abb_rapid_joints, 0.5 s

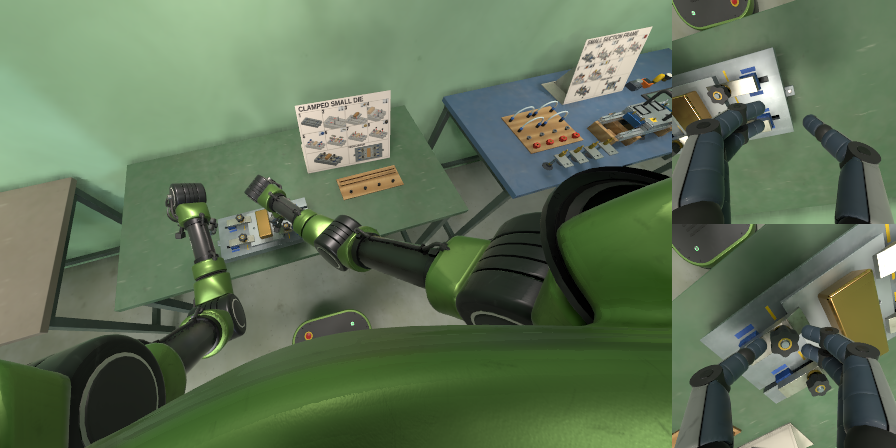R joints -34 35 43 -16 -106 -31, 539 71 94, 5 13 -99, 42 90 14, 38, tips 0 -28 145, 12 27 147, -12 27 147. L joints 8 12 91 -35 -85 -117, 558 353 170, 0 -1 -100, 29 96 -1, 41, tips 0 30 145, 12 -29 146, -12 -29 147. Torso joints 833. Base. Camera 95 -13 957, 42 -11 -90, -25 -97 0
T_ROB_R: MoveAbsJ [-34.4,35.3,43.4,-15.9,-106.5,-31.2], vmax, fine, tool0;
T_ROB_R: g_MoveTo 37.9;
T_ROB_R: Set_thumb [0.0,-27.9,145.5];
T_ROB_R: Set_index [11.5,27.5,146.8];
T_ROB_R: Set_middle [-11.5,26.6,146.5];
T_ROB_L: MoveAbsJ [8.1,12.4,90.5,-35.4,-84.7,-117.5], vmax, fine, tool0;
T_ROB_L: g_MoveTo 41.5;
T_ROB_L: Set_thumb [0.0,29.7,145.1];
T_ROB_L: Set_index [11.5,-28.8,146.5];
T_ROB_L: Set_middle [-11.5,-28.9,146.9];
Set_torso [832.9];
Set_base [0.0,0.0,0.0];

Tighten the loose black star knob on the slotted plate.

T_ROB_R: MoveAbsJ [-36.9,26.2,58.7,-32.1,-79.7,-96.8], vmax, fine, tool0;
T_ROB_R: g_MoveTo 38.0;
T_ROB_R: Set_thumb [0.0,-28.0,145.4];
T_ROB_R: Set_index [11.5,27.2,146.7];
T_ROB_R: Set_middle [-11.5,26.1,146.4];
T_ROB_L: MoveAbsJ [8.1,12.4,90.5,-35.4,-84.7,-117.4], vmax, fine, tool0;
T_ROB_L: g_MoveTo 41.7;
T_ROB_L: Set_thumb [0.0,29.7,145.0];
T_ROB_L: Set_index [11.5,-29.0,146.4];
T_ROB_L: Set_middle [-11.5,-29.5,146.9];
